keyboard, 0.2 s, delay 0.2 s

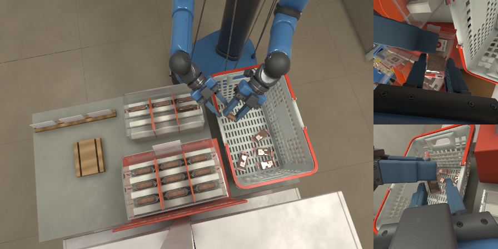R 128 881 299, 68 47 -57, -73 35 -58, 36. L 155 859 272, -54 66 -52, 84 41 -35, 35. Base. Camera 1210, 0 96 27, 100 0 0

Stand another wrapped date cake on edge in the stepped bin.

R> x24 L> x1
